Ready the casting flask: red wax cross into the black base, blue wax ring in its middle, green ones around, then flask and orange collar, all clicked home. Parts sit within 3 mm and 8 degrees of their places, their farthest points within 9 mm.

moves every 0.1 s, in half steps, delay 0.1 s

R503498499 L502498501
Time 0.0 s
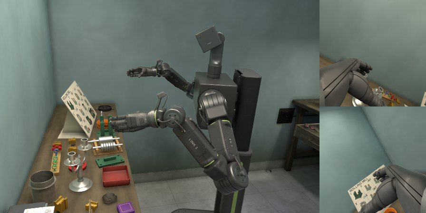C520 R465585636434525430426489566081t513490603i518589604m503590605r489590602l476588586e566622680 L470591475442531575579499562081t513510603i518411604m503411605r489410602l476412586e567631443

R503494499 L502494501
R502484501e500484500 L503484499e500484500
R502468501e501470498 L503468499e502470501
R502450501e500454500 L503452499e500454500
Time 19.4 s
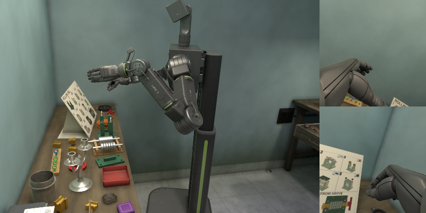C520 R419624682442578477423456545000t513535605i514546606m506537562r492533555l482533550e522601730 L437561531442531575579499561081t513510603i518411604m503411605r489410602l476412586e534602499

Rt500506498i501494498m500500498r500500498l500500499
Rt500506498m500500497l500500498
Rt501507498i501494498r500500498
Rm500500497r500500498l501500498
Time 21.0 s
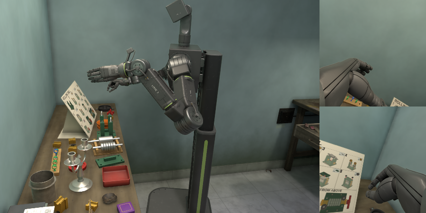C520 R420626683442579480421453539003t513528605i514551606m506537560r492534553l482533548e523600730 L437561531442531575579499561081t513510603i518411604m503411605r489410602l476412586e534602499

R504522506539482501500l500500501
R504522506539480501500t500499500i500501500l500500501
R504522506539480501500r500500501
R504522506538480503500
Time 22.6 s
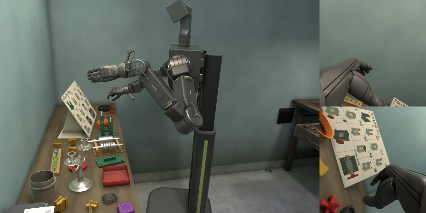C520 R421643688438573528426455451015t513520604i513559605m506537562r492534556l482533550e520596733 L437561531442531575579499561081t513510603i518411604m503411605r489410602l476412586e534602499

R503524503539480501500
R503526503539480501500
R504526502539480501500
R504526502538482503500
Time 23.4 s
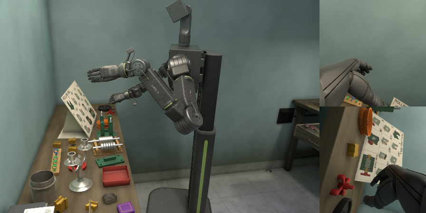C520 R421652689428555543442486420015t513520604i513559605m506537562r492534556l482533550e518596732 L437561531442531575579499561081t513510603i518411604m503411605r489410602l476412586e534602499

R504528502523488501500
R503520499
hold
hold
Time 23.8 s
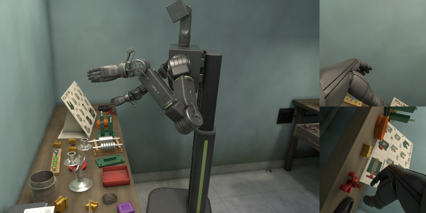C520 R421657689424547545449499414015t513520604i513559605m506537562r492534556l482533550e517598731 L437561531442531575579499561081t513510603i518411604m503411605r489410602l476412586e534602499

R502498501500500500500
hold
R502500501502500501500
R502506501505498509500e500506496
R502514501510496517500
R502520501513496525500
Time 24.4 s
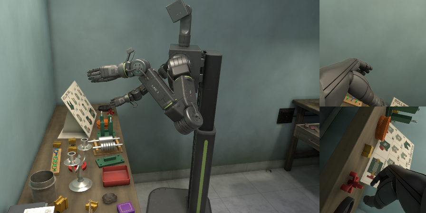C520 R421657689423546545449500414015t513520604i513559605m506537562r492534556l482533550e516598730 L437561531442531575579499561081t513510603i518411604m503411605r489410602l476412586e534602499

R504524502517496531500
R503524503520494535500
R504526502519494536500
R504526500518494534500
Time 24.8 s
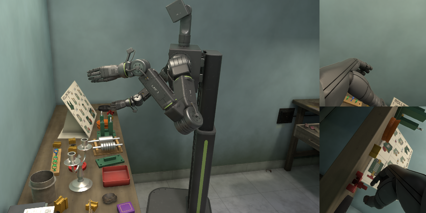C520 R421661690416527546452500412015t513520604i513559605m506537562r492534556l482533550e519605726 L437561531442531575579499561081t513510603i518411604m503411605r489410602l476412586e534602499

R503526499515494530500
R503524499511496520500
R503522499
R503514499
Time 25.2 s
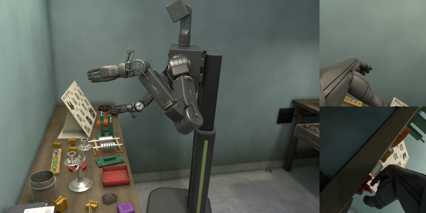C520 R421665690411507545455500411015t513520604i513559605m506537562r492534556l482533550e518611721 L437561531442531575579499561081t513510603i518411604m503411605r489410602l476412586e534602499

hold
hold
hold
Rt500505500i500496500
hold
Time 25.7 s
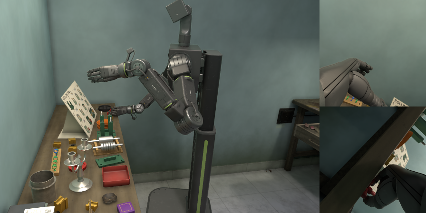C520 R421667690411506545455500411014t513521604i513558605m506537562r492534556l482533550e518612720 L437561531442531575579499561081t513510603i518411604m503411605r489410602l476412586e534602499

Ri500496500
Rt500504500i500496500
Rt500504500i500496500
Rt500504500i500496500
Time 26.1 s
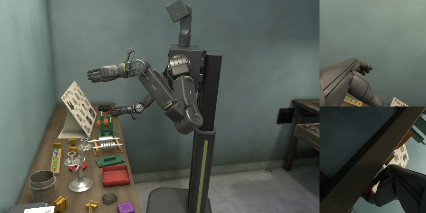C520 R421667690411506545455500411007t513526604i513554605m506537562r492534556l482533550e518612720 L437561531442531575579499561081t513510603i518411604m503411605r489410602l476412586e534602499

Rt500504500i500496500
Rt500503499i500497499
Rt500507498i501493498m500500498r500500498l500500499
Rt501509497i502492497m500500497l500500498
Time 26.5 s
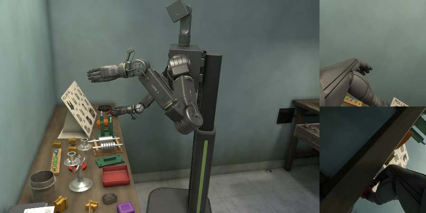C520 R421667690411506545455500411004t513528605i513552605m506537562r492534556l482533550e518612720 L437561531442531575579499561081t513510603i518411604m503411605r489410602l476412586e534602499

Rt501510497i502491497r500500497l501500498
R502500501m500500497l501500498
Rr500500498l501500498
Rm500500497r500500498l500500498
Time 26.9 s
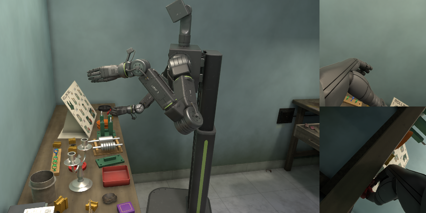C520 R421667690411506545455500411003t513528604i514551605m506537558r492534553l483533547e518612720 L437561531442531575579499561081t513510603i518411604m503411605r489410602l476412586e534602499

hold
Rm500500497r500500498l500500498
R502494501
R502484501m500500498r500500498l500501498
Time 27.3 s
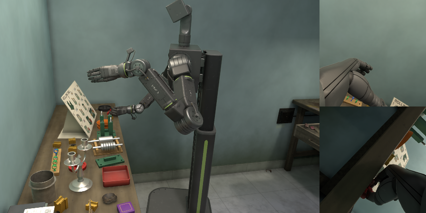C520 R421667690411506545455500411003t513529604i514551605m506537555r492533550l482533545e518612720 L437562531442531575579499561081t513510603i518411604m503411605r489410602l476412586e534602499

R502474501497500497500
R499468502491504490500m500501498r500501498
R499470502484508480500
R500476500479510474500
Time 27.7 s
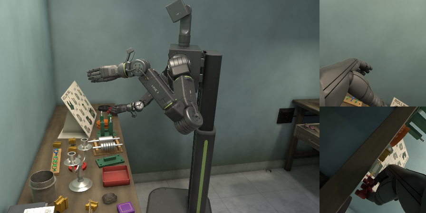C520 R421663690412510546454500411003t513529604i514551605m506538553r492534548l482534544e519610722 L437561531442531575579499561081t513510603i518411604m503411605r489410602l476412586e534602499

R500480500476510470500
R500480500475510468500r499501499l500501499
R500482500475512468500
R498482499475512468500
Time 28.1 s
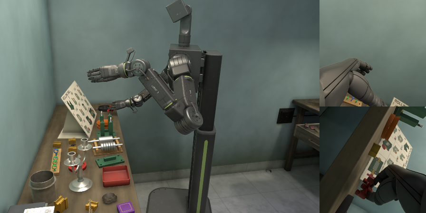C520 R421660690419533548448496415003t513529604i514551605m506538552r492535547l482535543e520606725 L437561531442531575579499561081t513510603i518411604m503411605r489410602l476412586e534602499

R499484497475512468500
R498482499473512467500
R497484501473512465500
R497484501473512465500
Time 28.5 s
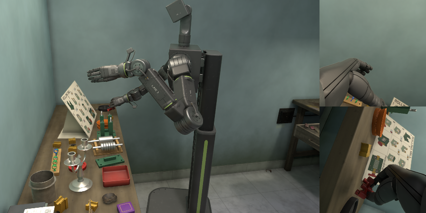C520 R421658690432556547440494420003t513529604i514551605m506538552r491535547l482535543e517601729 L437561531442531575579499561081t513510603i518411604m503411605r489410602l476412586e534602499

R496486500473512465500
R496486500473512467500
R496486500473512467500
R493488501475512468500t502509497r500501500
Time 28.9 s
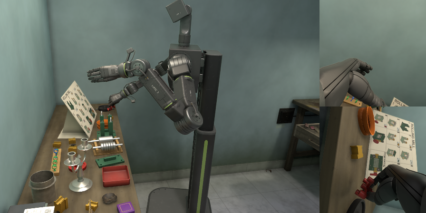C520 R420656690448575541433495426003t513529604i514551605m506538552r491535547l482535543e511594732 L437561531442531575579499561081t513510603i518411604m503411605r489410602l476412586e534602499

R491490501475512466500
R489494500473512465500
R489498500473512465500
R489502500473512467500
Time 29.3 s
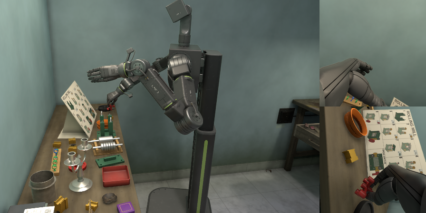C520 R419656689471591529427498432003t514529604i514551605m506538552r491536547l482535543e504586732 L437561531442531575579499561081t513510603i518411604m503411605r489410602l476412586e534602499

R491504501473512467500
R493506501473512467500
R495506502473512465500
R497506503475512466500
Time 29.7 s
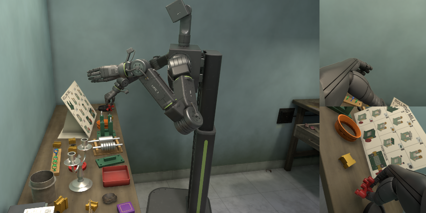C520 R418657689489598517422502437003t514529604i514551605m506538552r491536547l482535543e500584731 L437561531442531575579499561081t513510603i518411604m503411605r489410602l476412586e534602500

R497506503475512468500e472498484
R497510503475512468500
R497510503473512467500
R497510503473512467500
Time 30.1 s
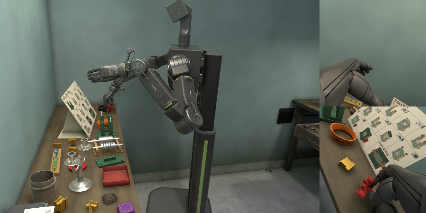C520 R417659689513599500419510442003t514529604i514551605m506538552r491536547l482535543e494584727 L437561531442531575579499561081t513510603i518411604m503411605r489410602l476412586e534602500

R499510502473512467500
R498510504475514468500
R498512504478512469500
R499514502480510474500
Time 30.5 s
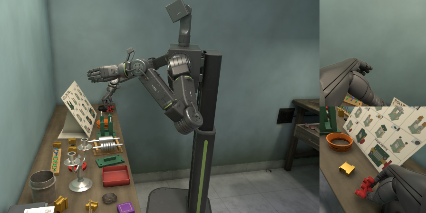C520 R417661690532593482417518447003t514529604i514551605m506538552r491536547l482535543e489588722 L437561531442531575579499561081t513510603i518411604m503411605r489410602l476412586e534602500

R500514500486506481500
hold
hold
hold
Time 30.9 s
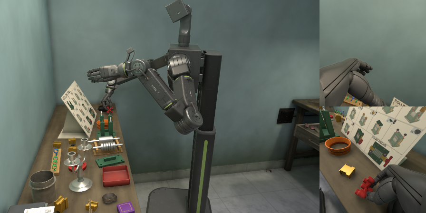C520 R417663689539589475418521447003t514529604i514551605m506538552r491536547l482535543e486590719 L437562531442531575579499561081t513510603i518411604m503411605r489410602l476412586e534602500

hold
R502508501499500497500
R503516499498498495500
R503522497497498492500
R504518495
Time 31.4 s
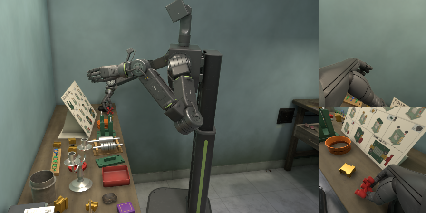C520 R417665689541588475419523447003t514529604i514551605m506538552r491536547l482535543e485592716 L437561531442531575579499561081t513510603i518411604m503411605r489410602l476412586e534602500

R503512497497500497500
hold
hold
hold
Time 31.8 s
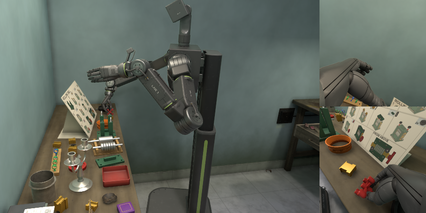C520 R418667689543587474419524446003t514529604i514551605m506538552r491536547l482535543e484593714 L437561531442531575579499561081t513510603i518411604m503411605r489410602l476412586e534602500

hold
Rt501504499i500496499
Rt500501500i500499500
R503498499t500499500i500501500
Rt500498500i500502500
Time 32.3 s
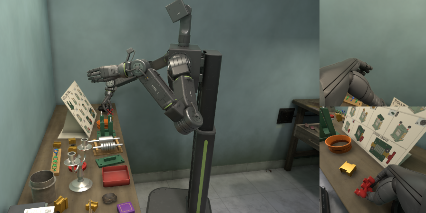C520 R418667689543587474419524446005t514528605i514552605m506538552r491536547l482535543e484593714 L437561531442531575579499561081t513510603i518411604m503411605r489410602l476412586e534602500

Rt500498500i500502500
Rt500497500i500503500
Rt500496500m500499502r500500501l500500501
Ri499502500m500499505r500497503l501498502
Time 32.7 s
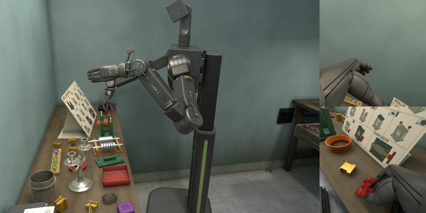C520 R418667689543587474419524446008t514525605i514554605m506538552r491536547l482535543e484593714 L437561531442531575579499561081t513510603i518411604m503411605r489410602l476412586e534602500

Rt499497500r500498505l500498504
Ri499501500m500500505r500499503l500499503
Rm500500502r500500502
Rm500500502r500500502l500500503
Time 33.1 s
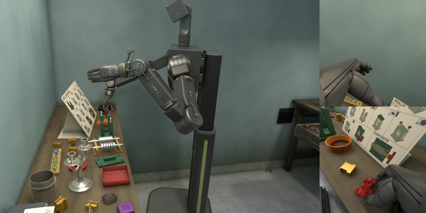C520 R418667689543587474419524446012t513522605i513556605m506537558r492534551l482533546e484593714 L437561531442531575579499561081t513510603i518411604m503411605r489410602l476412586e534602500

Rm499500502l500500502
Rr500500502
Rm500500502r500500502l501500501
Rm500500502
R500498504r500500502
